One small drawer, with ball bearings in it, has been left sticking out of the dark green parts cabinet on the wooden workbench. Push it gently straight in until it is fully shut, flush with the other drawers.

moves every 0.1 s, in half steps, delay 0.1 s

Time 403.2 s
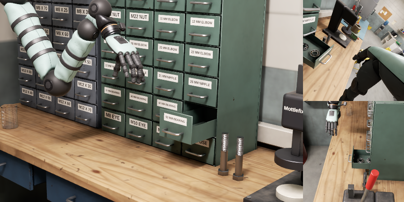C514 R483578651500600500572500430096t515488623i526605624m505606625r484606622l460602603e419593692

hold
R503508499496498499500
R508520495490494498500
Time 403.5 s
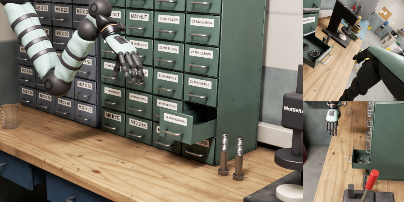C514 R483578651500600500572499431096t515488623i526605624m505606625r484606622l460602603e419593692

R514536491484490496500
R522546487479486492500
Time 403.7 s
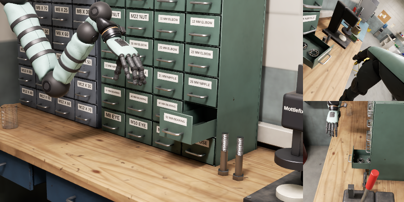C514 R484581650501600495574495433096t515488623i526605624m505606625r484606622l460602603e418594693

R525554486478482490500
R529556485480478484500
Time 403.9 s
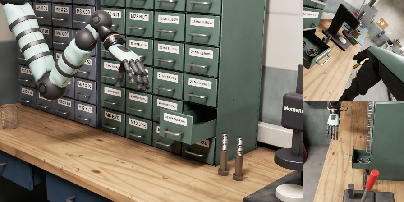C514 R487586648505599487577488438096t515488623i526605624m505606625r484606622l460602603e414597695

R525548490487478484500
R515532495495484490500
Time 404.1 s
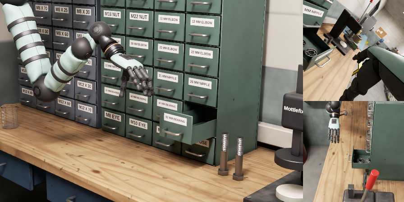C514 R491592646512597481582480446096t515488623i526605624m505606625r484606622l460602603e409599696

R513518494497490490500
R511514494497492492500e489502496
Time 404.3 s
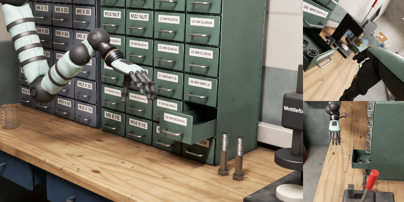C514 R492595646516597480583476450096t515488623i526605624m505606625r484606622l460602603e405601698

R505516498498492493500e492498482
R504518500500492494500e489500489
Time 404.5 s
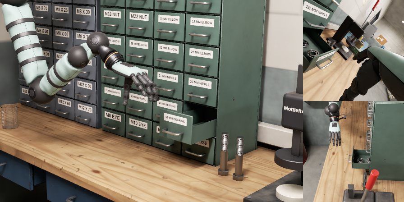C514 R494596645519596480584473453096t515488623i526605624m505606625r484606622l460602603e404602698

R506524500500490494500
R513534499502482488500
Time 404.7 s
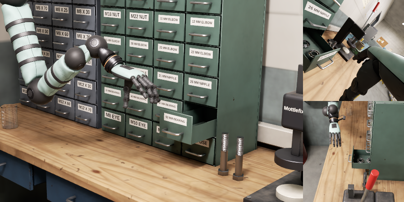C514 R494599645522596481585471456096t515488623i526605624m505606625r484606622l460602603e403602697

R519546496506476483500
R520552499511472483500
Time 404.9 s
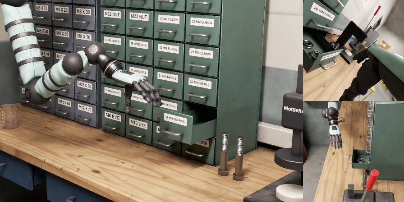C514 R496603645528594484587467462096t515488623i526605624m505606625r484606622l460602603e401602697

R517552506515470482500
R512548507517470483500
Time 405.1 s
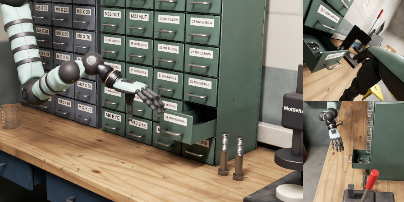C514 R499609646536593491588464471096t515488623i526605624m505606625r484606622l460602603e399602696

R510546506521472484500
R512542509523474485500
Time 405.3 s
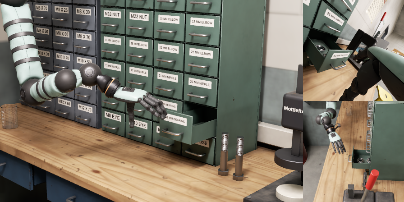C514 R500614647542591502589460478096t515488623i526605624m505606625r484606622l460602603e398602693

R509536510523474485500
R506526511521478489500
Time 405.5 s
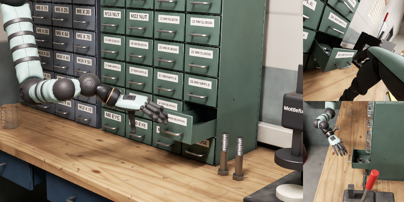C514 R501618649546588514589457483096t515488623i526605624m505606625r484606622l460602603e399601690

R505518508516482491500
R506512507511488494500
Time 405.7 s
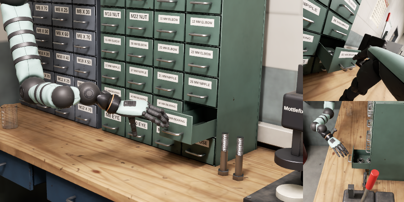C514 R502621650547584525588454487096t515488623i526605624m505606625r484606622l460602603e400599686

R502508505508494497500
R501504503504496500500
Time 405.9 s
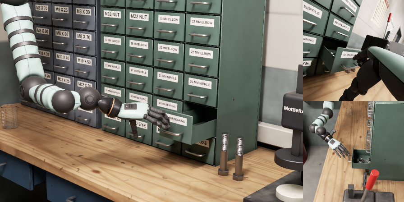C514 R503622651548582530587453488096t515488623i526605624m505606625r484606622l460602603e401597683

hold
R501500498500500500500
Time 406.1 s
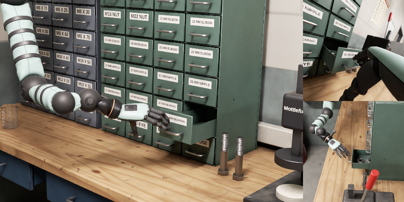C514 R503622652548582531588453489096t515488623i526605624m505606625r484606622l460602603e401597682

R499502502
hold
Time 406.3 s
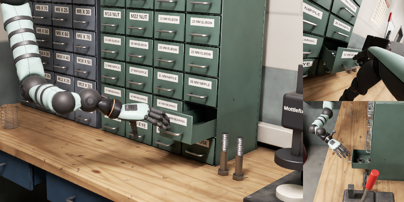C514 R503622651548582531587453489096t515488623i526605624m505606625r484606622l460602603e401596682

R507500505
R515502510
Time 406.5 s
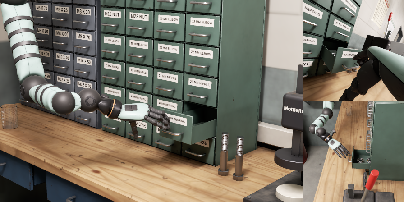C514 R503622652548582531587453489096t515488623i526605624m505606625r484606622l460602603e401597682

R520504514
R518502513
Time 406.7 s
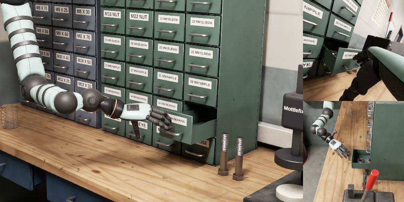C514 R505622653548582531588453489096t515488623i526605624m505606625r484606622l460602603e402597683

R518502515
R521500519
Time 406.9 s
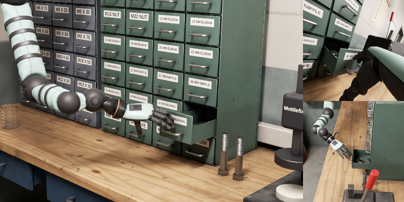C514 R507622654548582531588453489096t515488623i526605625m505606625r484606622l460602603e403597684

R526500527
R529500530
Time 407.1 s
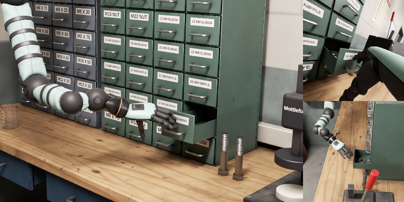C514 R509623656548582531587453488096t515488623i526604625m505606625r484606622l460602603e403597685

R534500534i500502499
R539500538
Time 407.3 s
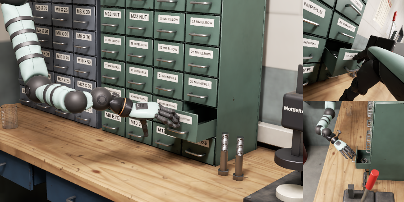C514 R512623660548582531587453488096t515488623i526604625m505606625r484606622l460602603e404597686

R540500541
R539500543
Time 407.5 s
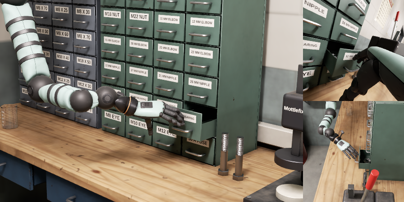C514 R516622664548582531587453488096t515488623i526604625m505606625r484606622l460602603e406598688

R536500540
R534500534i500503499
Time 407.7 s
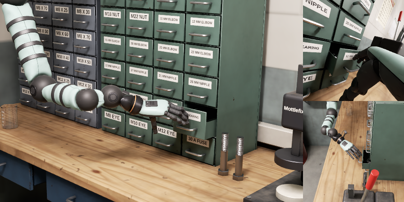C514 R520622668548582531587453488096t515488623i526605624m505606625r484606622l460602603e407598690

R527500530
R525500525
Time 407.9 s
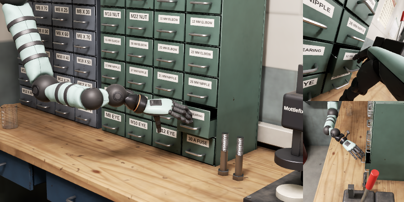C514 R523623672548582531588453488096t515488623i526605624m505606625r484606622l460602603e409598692

R520500521
R517500517
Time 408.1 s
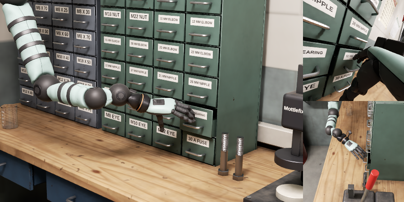C514 R526623674548582531588453488096t515488623i526605624m505606625r484606622l460602603e410598693

R514500514
R512500513i500501499
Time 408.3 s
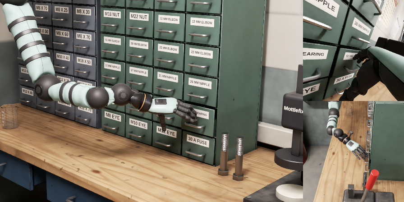C514 R527623676548582531587453488096t515488623i526606624m505606625r484606622l460602603e411598693

R513500511i500500499
R511500511i500499500
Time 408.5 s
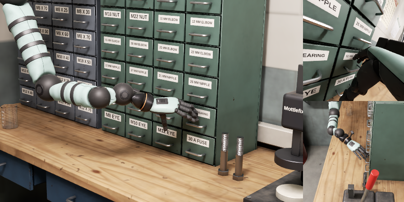C514 R529623677548582531587453488096t515488623i526605624m505606625r484606622l460602603e411598694

R510500512i500498501
R511502515i500498501
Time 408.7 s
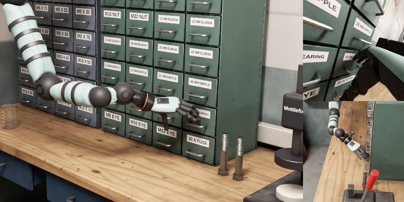C514 R529622677549582531587452488096t515488623i526602624m505606625r484606622l460602603e412598694

R509504516i500498501
Ri500499501
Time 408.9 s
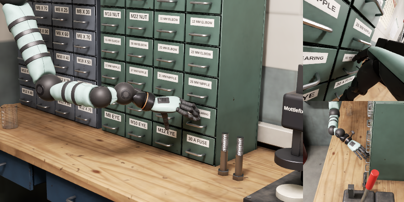C514 R530622677550581531587452487096t515488623i525599626m505606625r484606622l460602603e412598695

Ri500499501
Ri500499500
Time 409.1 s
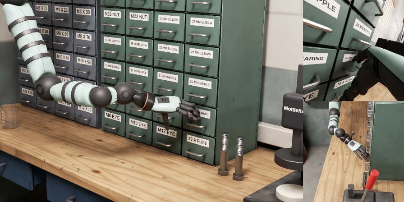C514 R530622677550581531587452486096t515488623i525597627m505606625r484606622l460602603e412598695

hold
R498506506i500502499
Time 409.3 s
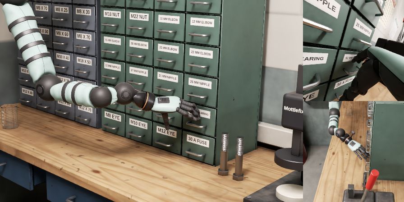C514 R530622677550581531587452487096t515488623i525595627m505606625r484606622l460602603e412598695

R486504492i500504499
R470504473
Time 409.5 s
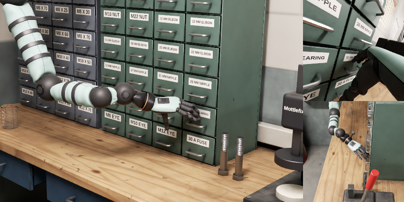C514 R529622677549581531587452487096t515488623i525596626m505606625r484606622l460602603e412598695

R454500452i501505499
R443500442i501507499
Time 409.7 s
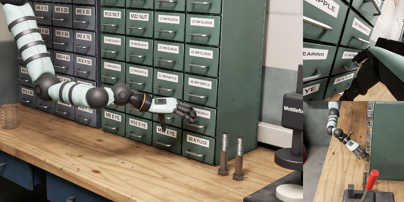C514 R526623674548582531587453488096t515488623i525598626m505606625r484606622l460602603e411598694

R438500438i501507499
R441500441
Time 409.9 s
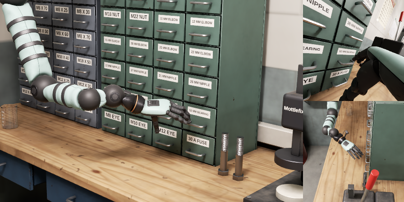C514 R519622667548582531587453489096t515488623i526603625m505606625r484606622l460602603e408598691

R451500449
R463502462
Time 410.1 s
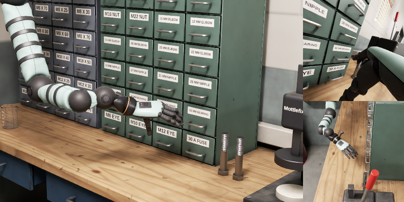C514 R513622661548582531587453489096t515488623i526604625m505606625r484606622l460602603e405598688

R474500473
R486500486
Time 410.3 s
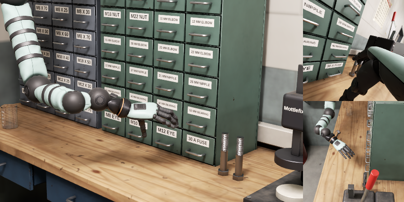C514 R509623657548582531587453489096t515488623i526604625m505606625r484606622l460602603e404597686

R496500494
hold
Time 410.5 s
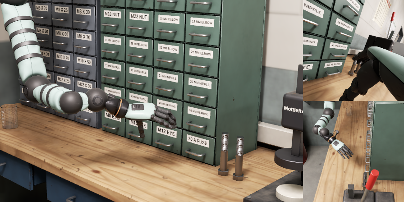C514 R508623656548582531587453489096t515488623i526604625m505606625r484606622l460602603e403597685

hold
hold
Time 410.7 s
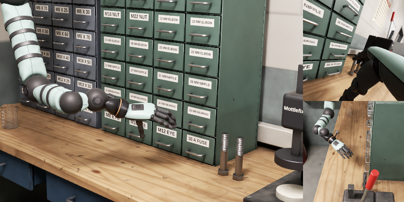C514 R508623656548582531587453489096t515488623i526604625m505606625r484606622l460602603e403597684

hold
hold
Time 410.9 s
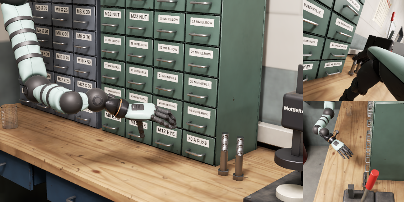C514 R508623656548582531587453489096t515488623i526604625m505606625r484606622l460602603e403597684

hold
hold
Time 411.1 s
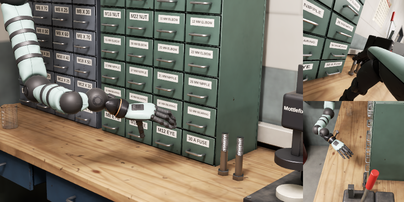C514 R508623656548582531587453489096t515488623i526604625m505606625r484606622l460602603e403597684

hold
hold
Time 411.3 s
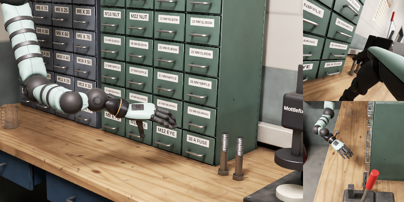C514 R508623656548582531587453489096t515488623i526604625m505606625r484606622l460602603e403597684

done
